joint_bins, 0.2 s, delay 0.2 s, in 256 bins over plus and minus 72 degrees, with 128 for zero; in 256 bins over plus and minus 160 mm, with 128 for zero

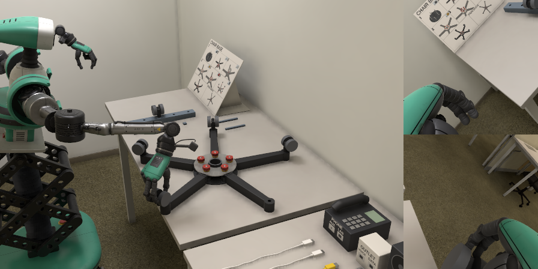R joints 117 77 -112 64 70 -108 130, 402 -672 80, 1 1 -100, -83 -55 -1, 40, tips 16 21 124, 24 76 125, 5 75 125, -10 43 56, -22 41 52. L joints 121 122 -86 124 100 -74 -12, 354 462 183, 0 1 -100, -97 25 0, 38, tips 15 -20 124, 24 -74 126, 6 -73 126, -10 -40 66, -22 -39 60. Torso joints 167. Base. Camera 95 -1895 954, 31 83 -46, 93 -37 -3

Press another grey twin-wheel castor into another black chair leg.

126 127 128 127 129 130 128 66 128 128 128 128 128 128 128 128 128 128 128 128 128 128 128 128 128 128 128 128 128 128 101 128 128 128 128 128 128 128 128 128 128 128 128 128 128 128 128 128 128 128
